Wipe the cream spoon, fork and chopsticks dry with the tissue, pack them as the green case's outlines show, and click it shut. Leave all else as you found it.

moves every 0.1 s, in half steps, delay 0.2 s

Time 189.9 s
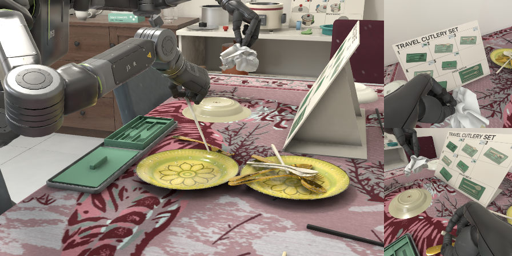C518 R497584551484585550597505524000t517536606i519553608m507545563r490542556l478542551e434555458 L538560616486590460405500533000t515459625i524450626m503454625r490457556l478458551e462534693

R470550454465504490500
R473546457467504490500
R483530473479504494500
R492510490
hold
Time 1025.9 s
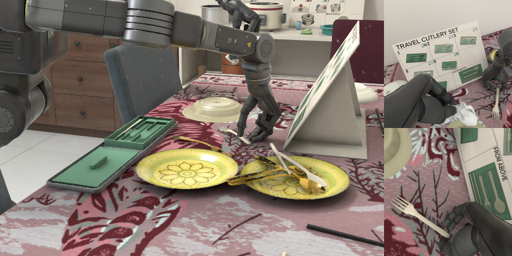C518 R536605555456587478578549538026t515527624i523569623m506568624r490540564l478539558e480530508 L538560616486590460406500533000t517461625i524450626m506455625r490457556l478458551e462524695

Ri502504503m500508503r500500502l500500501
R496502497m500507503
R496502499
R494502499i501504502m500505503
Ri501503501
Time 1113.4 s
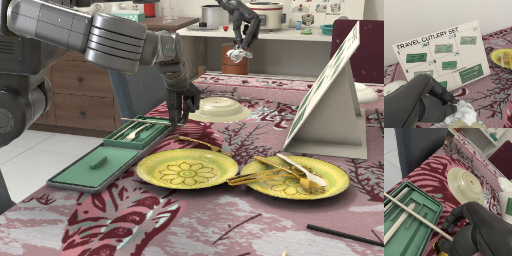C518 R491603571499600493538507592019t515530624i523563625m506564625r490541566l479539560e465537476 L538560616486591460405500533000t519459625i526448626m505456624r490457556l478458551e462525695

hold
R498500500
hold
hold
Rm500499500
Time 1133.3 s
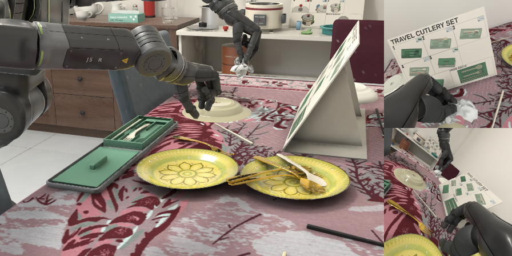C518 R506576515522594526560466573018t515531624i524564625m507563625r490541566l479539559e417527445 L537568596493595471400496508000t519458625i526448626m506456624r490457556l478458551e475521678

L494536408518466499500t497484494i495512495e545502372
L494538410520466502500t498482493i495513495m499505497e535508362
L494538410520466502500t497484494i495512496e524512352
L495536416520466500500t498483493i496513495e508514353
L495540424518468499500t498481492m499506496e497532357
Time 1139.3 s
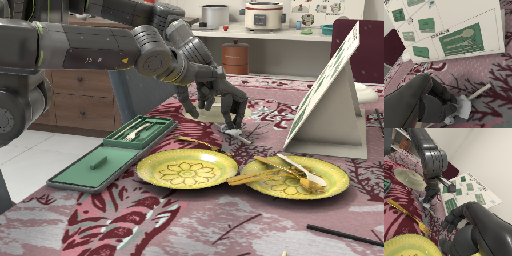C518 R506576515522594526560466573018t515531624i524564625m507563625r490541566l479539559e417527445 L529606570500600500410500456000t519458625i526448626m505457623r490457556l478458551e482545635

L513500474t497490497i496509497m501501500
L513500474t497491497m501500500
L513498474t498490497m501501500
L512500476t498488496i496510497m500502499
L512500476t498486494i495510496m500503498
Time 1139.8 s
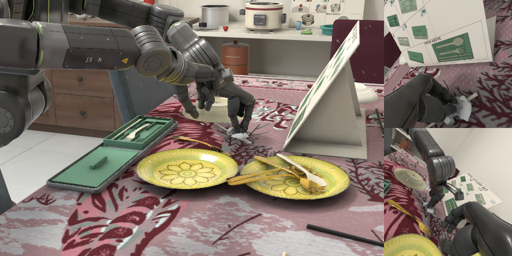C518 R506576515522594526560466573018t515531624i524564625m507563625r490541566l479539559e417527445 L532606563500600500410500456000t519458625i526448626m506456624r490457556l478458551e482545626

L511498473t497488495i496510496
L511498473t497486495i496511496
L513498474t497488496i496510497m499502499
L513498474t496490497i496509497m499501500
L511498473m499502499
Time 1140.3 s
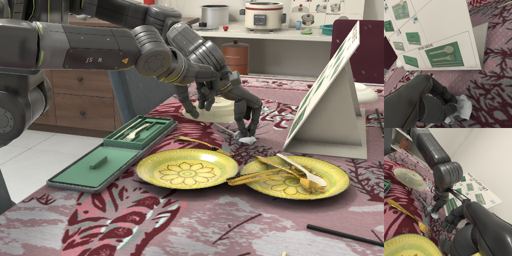C518 R506576515522594526560466573018t515531624i524564625m507563625r490541566l479539559e417527445 L536606556500600500410500456000t519459625i526448626m506456624r490457556l478458551e480544617

L510500475t497487496i497510497
L510500475t497489496i497509497
L509500481t497487496i496510497m500502499
L506498489t497486494i495511496m500503498
L500490500t497490496i496509497m500501499
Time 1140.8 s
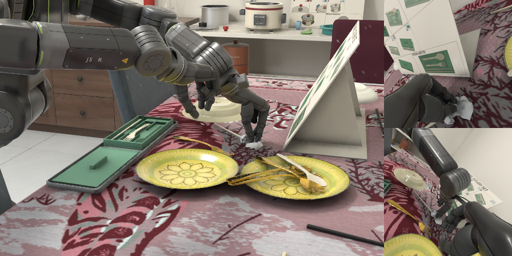C518 R506576515522594526560466573018t515531624i524564625m507563625r490541566l479539559e417527445 L539606549500600500410500456000t519459625i527448626m506456624r490457556l478458551e476544606

L494484509
L488486524e516490533
L481494535
L481502537
L485506530t497488496i496509497m500501499
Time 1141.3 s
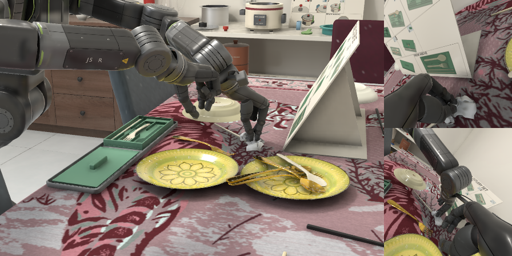C518 R506576515522594526560466573018t515531624i524564625m507563625r490541566l479539559e417527445 L538604553501600500410501456000t519459625i526448626m506457624r490457556l478458551e479542612

L488506522t497490497i496508497m500501500
L488506520
L488502524
L486500530
L485500530t497488496i497510497m500502499
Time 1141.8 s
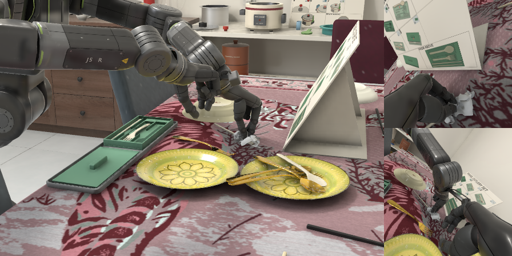C518 R506576515522594526560466573018t515531624i524564625m507563625r490541566l479539559e417527445 L535605559501600500410500456000t519459625i525448626m506456624r490457556l478458551e481544621

L485500530t497486495i497511496
L485500530t498485494m499503498
L485500530t498483493i496512495m499504497
L485500530t498481492
L485500530t498480492i495512495m500504497e503496529
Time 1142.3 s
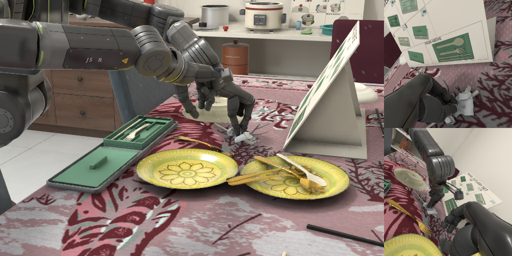C518 R506576515522594526560466573018t515531624i524564625m507563625r490541566l479539559e417527445 L531605566501600500410500456000t519459625i526449626m505457623r490457556l478458551e482545630

L483500529
L483500529
L483500527
L485500528
L483500527t498481493i495511496m499504498
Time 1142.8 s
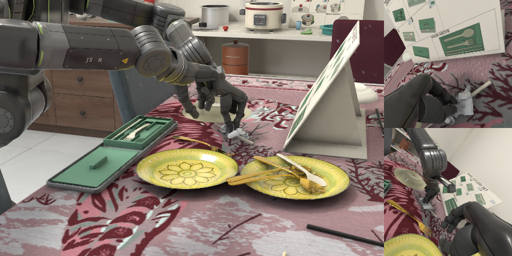C518 R506576515522594526560466573018t515531624i524564625m507563625r490541566l479539559e417527445 L527606573501600500410500456000t519460625i526449626m506457623r490457556l478458551e482545638

L483500529t498483494i496510496m499503498
L483500527t497488496i497508497m499501500
L485500530t497489496
L485500528t497488496
L485500528t497486495i497509497m500501499
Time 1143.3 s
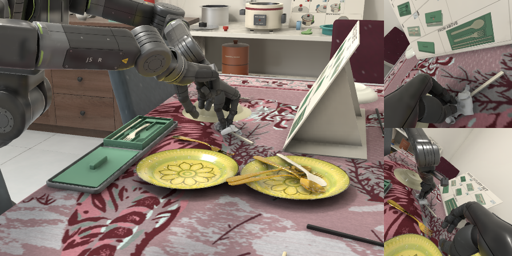C518 R506576515522594526560466573018t515531624i524564625m507563625r490541566l479539559e417527445 L523606580501600500410500456000t519460625i525449626m506457624r490457556l478458551e482546646

L485500530t497488496i497508497e497494526
L485500530
L485500530t497486495i496509497
L485500528t497489496i497507497m499500500
L491500519t497488496i497508497m500501500
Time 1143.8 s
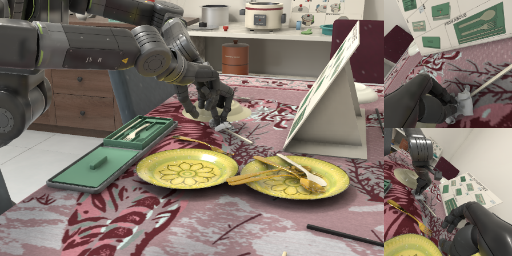C518 R506576515522594526560466573018t515531624i524564625m507563625r490541566l479539559e417527445 L519606587500600500410500456000t519460625i525449626m506457623r490457556l478458551e480545654

Lt497489497
Li497509497
Lt497489496
Lt497487495i496510496
Lt497485494i496510496m499503498
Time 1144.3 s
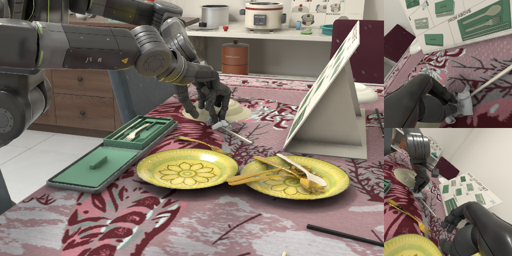C518 R506576515522594526560466573018t515531624i524564625m507563625r490541566l479539559e417527445 L518606590500600500410500456000t519459625i526448626m506457624r490457556l478458551e480545656

Lt498483494i496511496
Lt498481492i495512495m499504497
L498500498t498480492i495513495m500504497
L501500494
L507498485m500504498
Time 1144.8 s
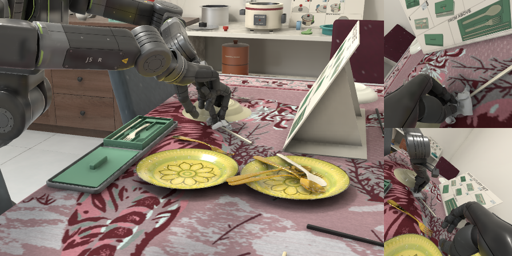C518 R506576515522594526560466573018t515531624i524564625m507563625r490541566l479539559e417527445 L518606589500600500410500456000t518459625i525448626m505457623r490457556l478458551e480545655

L510498477
L513498474
L513498474t498483494i496511496m499503498
L513498474t497487496i497510497m500501500
L513498474t497490497i498509497
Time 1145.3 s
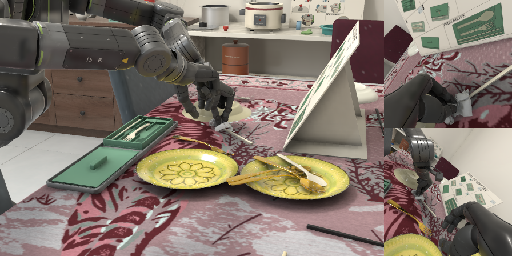C518 R506576515522594526560466573018t515531624i524564625m507563625r490541566l479539559e417527445 L521606584500600500410500456000t519459625i525448626m505457623r490457556l478458551e481546649

L513498474t497488496
L512498476m500501499e506494468
L515498474
L515498474t497489496i496508497
L514498476m500501500
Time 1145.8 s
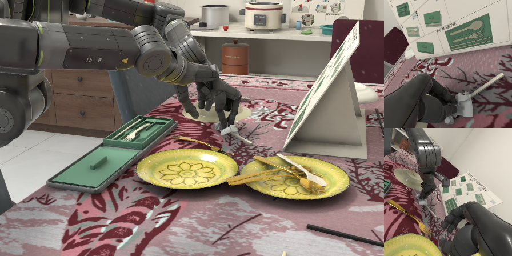C518 R506576515522594526560466573018t515531624i524564625m507563625r490541566l479539559e417527445 L525606576500600500410500456000t519460625i526449626m506457624r490457556l478458551e482545642

L512498476t497487495m500502499
L514498476t497490496m500501500
L515498474
L513498474
L512498476
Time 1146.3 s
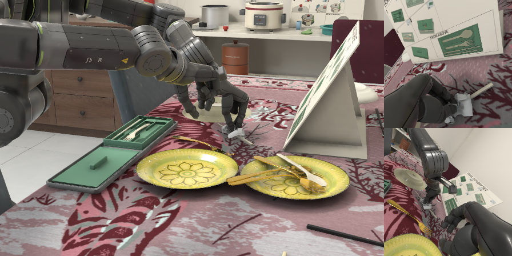C518 R506576515522594526560466573018t515531624i524564625m507563625r490541566l479539559e417527445 L529606569500600500410500456000t519460625i525448626m506457623r490457556l478458551e482545634

L512498476
L513498474
L513498474
L513498474
L510498475
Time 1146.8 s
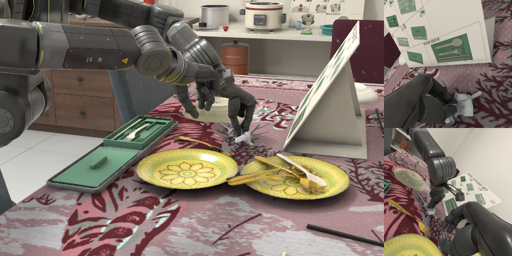C518 R506576515522594526560466573018t515531624i524564625m507563625r490541566l479539559e417527445 L533606562500600500410500456000t519460625i525449626m506457623r490457556l478458551e481545625

L510498475
L513498474
L513498474
L513498474
L512498476
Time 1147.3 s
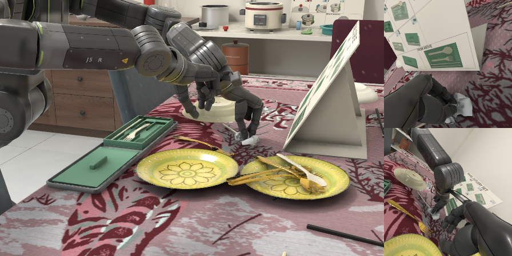C518 R506576515522594526560466573018t515531624i524564625m507563625r490541566l479539559e417527445 L537606555500600500410500456000t519460625i525449626m506457623r490457556l478458551e479545615

L510498475
L510498477
L507496485
L501490494t497489497
L500478502e504484499
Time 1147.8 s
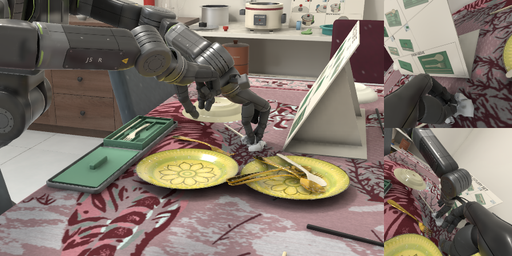C518 R506576515522594526560466573018t515531624i524564625m507563625r490541566l479539559e417527445 L540605549500600500410500456000t519460625i525449626m506457623r490457556l478458551e476544606

L500462502
L500446502
L496434501
L497416504
L499404508
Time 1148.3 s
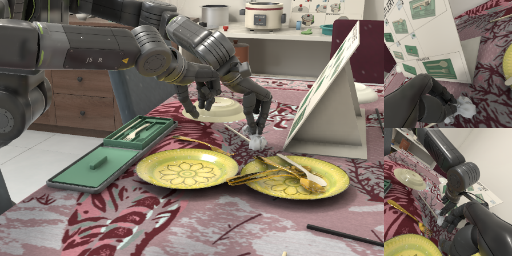C518 R506576515522594526560466573018t515531624i524564625m507563625r490541566l479539559e417527445 L540595548500600500410500456000t519459625i525448626m506457624r490457556l478458551e478538607

L498408520498504500500e519452532
L497422538494510501500t497489496e523462565
L496442566488522500500t497487495i497510496m500502499e529480613
L496460591482530499500t498485494e522494648
L495472605480532500500t498484494i496511496m500503498
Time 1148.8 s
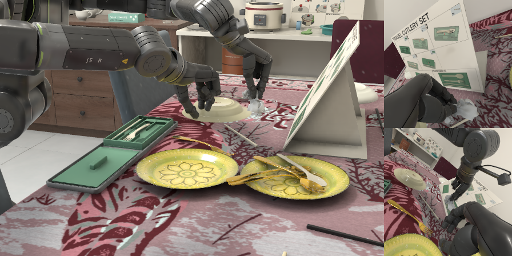C518 R506576515522594526560466573018t515531624i524564625m507563625r490541566l479539559e417527445 L540574556501600495407499464000t519459625i526448626m506457624r490457556l478458551e484528623

L495472609480534500500t498482493i495512496m499504498
L495474607480536500500t498480492i495513495m499505497
L495476605480534498500
L495476605480534498500e455508626
L497476607480534500500e446504618
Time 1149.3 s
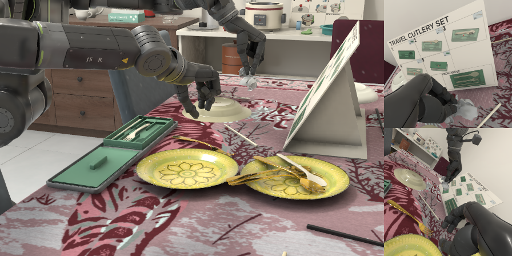C518 R506576515522594526560466573018t515531624i524564625m507563625r490541566l479539559e417527445 L539568582498597478400496494000t520459625i527449626m506457624r490457556l478458551e481531663

L497474607480534500500i493511496
L497474605480534500500
L497474607480534498500t497482493m499504498
L498478593482530499500t498480492i495512495m499504497
L498486555490518498500
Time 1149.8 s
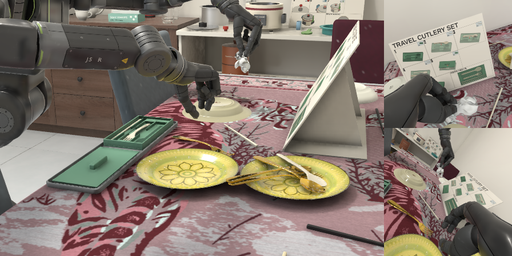C518 R506576515522594526560466573018t515531624i524564625m507563625r490541566l479539559e417527445 L538561609489592463403499525000t519460625i525448626m507457624r490457556l478458551e466533689

L499494518t497485495i497510497m499502499
Lt497487496i498509497m499501500
Lt496489496i498508497m499500500
hold
hold
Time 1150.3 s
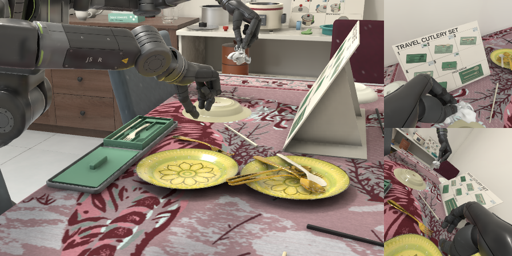C518 R506576515522594526560466573018t515531624i524564625m507563625r490541566l479539559e417527445 L538560616487591460405501533000t519460625i525449626m506457624r490457556l478458551e462534693

hold
hold
hold
hold
hold
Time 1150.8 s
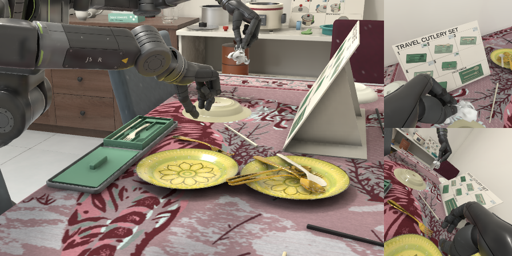C518 R506576515522594526560466573018t515531624i524564625m507563625r490541566l479539559e417527445 L538560616487591460405501533000t519461625i525450626m506458623r490457556l478458551e462534693

hold
hold
hold
hold
hold
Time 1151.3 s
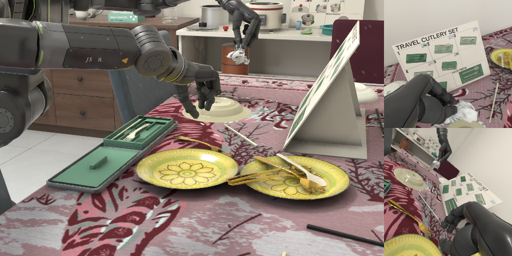C518 R506576515522594526560466573018t515531624i524564625m507563625r490541566l479539559e417527445 L538560616487591460405501533000t519461625i525450626m506458623r490457556l478458551e462534693

hold
hold
hold
hold
hold
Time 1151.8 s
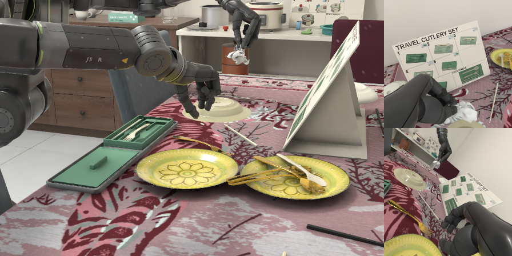C518 R506576515522594526560466573018t515531624i524564625m507563625r490541566l479539559e417527445 L538560616487591460405501533000t519461625i525450626m506458623r490457556l478458551e462534693

hold
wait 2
Le499486504
Le499472506
Le499468506
Le499464506
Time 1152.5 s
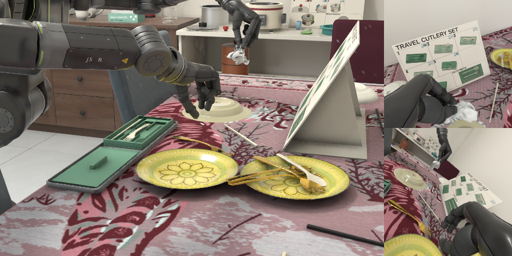C518 R506576515522594526560466573018t515531624i524564625m507563625r490541566l479539559e417527445 L538560616487591460405500533000t519461625i525450626m506458623r490457556l478458551e462531693

Le499464504
hold
hold
hold
hold
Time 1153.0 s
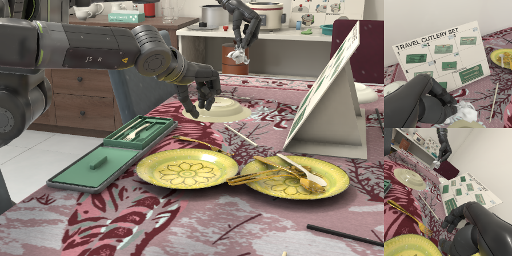C518 R506576515522594526560466573018t515531624i524564625m507563625r490541566l479539559e417527445 L538560616487591460405500533000t519461625i525450626m506458623r490457556l478458551e462525694

hold
L498498502
L498500500
L493514481506490501500
L486530453516476503500
L481538436520470502500e533480465
L479540433522468500500
L481540434522466500500
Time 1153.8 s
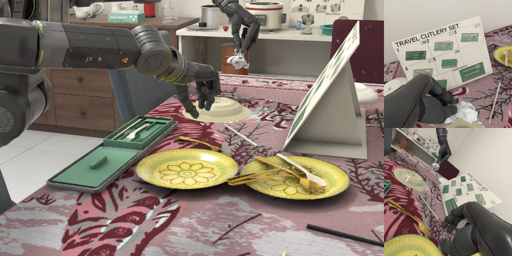C518 R506576515522594526560466573018t515531624i524564625m507563625r490541566l479539559e417527445 L536564610489593465403497522000t519461625i525450626m506458623r490457556l478458551e466523690

L481540434520466500500
L481540436521468498500t497486496m500501500
L481540436521468498500t497487496m501500500
L483540436520466500500e545502394
L485542438520466500500t497488496
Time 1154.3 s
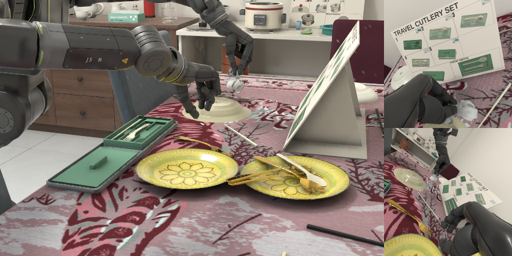C518 R506576515522594526560466573018t515531624i524564625m507563625r490541566l479539559e417527445 L532576593498598482400497493000t519461626i525449626m506458623r490457556l478458551e478523671

L486542445520470500500t497486495i497508497m499501499
L486546455518474501500t497487496
L489548470512482500500t497488496i497507498m499500500
L493552482
L495556493e500528480
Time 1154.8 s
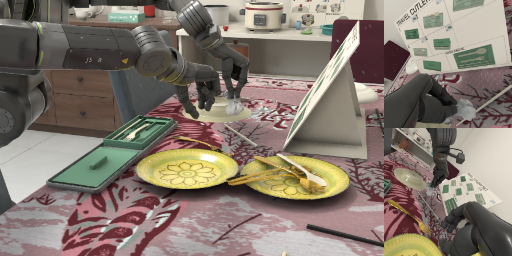C518 R506576515522594526560466573018t515531624i524564625m507563625r490541566l479539559e417527445 L529588579500600499406500466000t519461626i525449626m506457623r490457556l478458551e485527646

L496556499e498526489
L498548502
L498538502
L500528502
L498522502
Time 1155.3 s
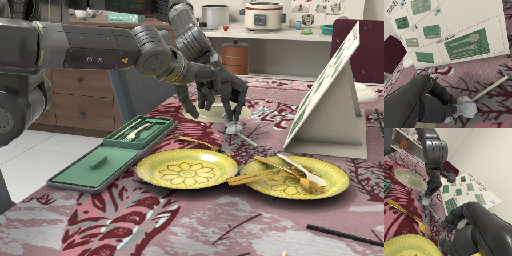C518 R506576515522594526560466573018t515531624i524564625m507563625r490541566l479539559e417527445 L528602577500600500407500464000t519460625i525448626m505457623r490457556l478458551e484534643

L496512509
L491504519
L489500527
L487500528
L487500528
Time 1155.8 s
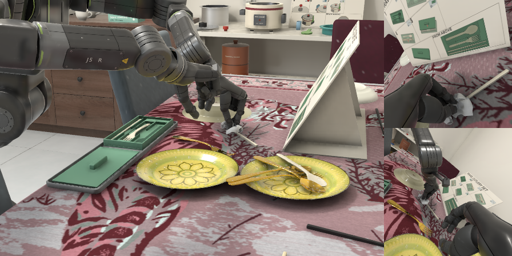C518 R506576515522594526560466573018t515531624i524564625m507563625r490541566l479539559e417527445 L527606579501600500407501465000t519460625i525448626m505457623r490457556l478458551e484536646

L487500528e498494524
L489500527e498492522
L489500527t497488496i498509497
L490500521t497489496i498508497
L496500513t497487496i497509497m500501500
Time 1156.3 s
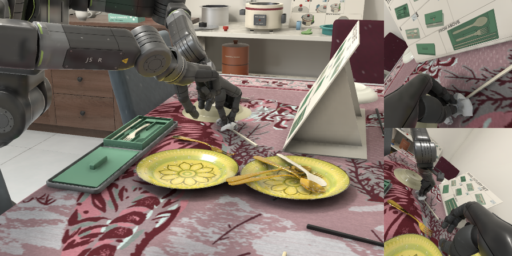C518 R506576515522594526560466573018t515531624i524564625m507563625r490541566l479539559e417527445 L525606586501600500407501464000t519460625i525448626m505457623r490457556l478458551e483535652

L501500496t497488496
L505498483t497488496i497507497m501500500
L507498475t497487495i497508497
L509498475t498485495i497510497m500502499
L505498485t498483494i496511496
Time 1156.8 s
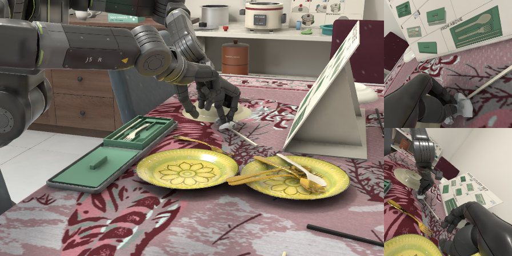C518 R506576515522594526560466573018t515531624i524564625m507563625r490541566l479539559e417527445 L525606586501600500407500464000t519460625i525449626m506457623r490457556l478458551e483536651

Lt497484495
L496500509t497488496i497507497m499500500
L492500521t497487495i497508497m500501499
L489500528
L489500528t497488496
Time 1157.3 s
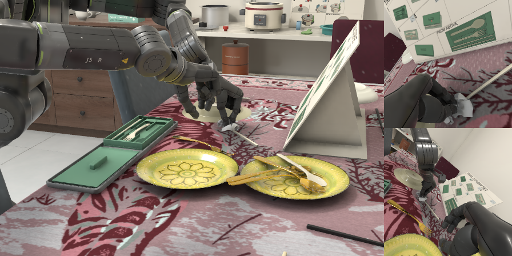C518 R506576515522594526560466573018t515531624i524564625m507563625r490541566l479539559e417527445 L526606584500600500406500465000t519460626i525449626m506457623r490457556l478458551e483536650

L491500519m500499500
hold
hold
hold
Lt497487496m500501500
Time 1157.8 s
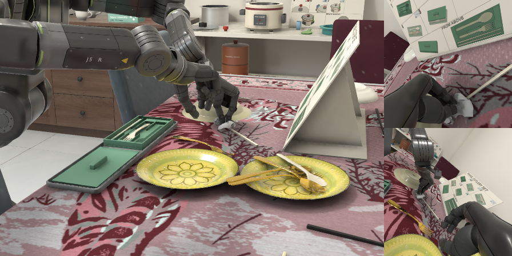C518 R506576515522594526560466573018t515531624i524564625m507563625r490541566l479539559e417527445 L524606588501600500407501464000t519461626i525450626m506457623r490457556l478458551e483536654

Lt498484495i497509497
L500498500t498483494m500502499e503494494
L503498494t498481493i496510496m499503498e504494489
L507498485t498482493e504498480
L508498477t498482493i496511496
L509498475
L505498481t498488496i498509497m501500500
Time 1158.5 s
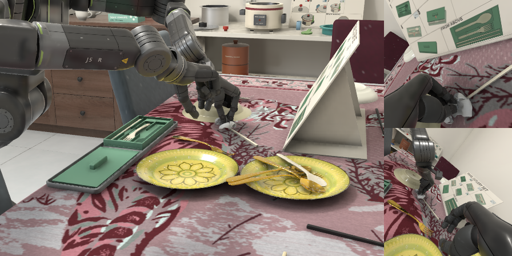C518 R506576515522594526560466573018t515531624i524564625m507563625r490541566l479539559e417527445 L525606586500600500407500464000t518459625i524448626m505457623r490457556l478458551e483535651

L501498496t497489496
L496498509
L490500521
L489500527
L489500527
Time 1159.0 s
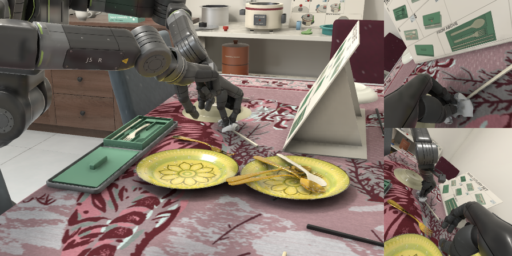C518 R506576515522594526560466573018t515531624i524564625m507563625r490541566l479539559e417527445 L526606584500600500407500464000t519460625i526449626m506457623r490457556l478458551e483536650

L491500519
L497500506
L503498492
L505498481
L506498477
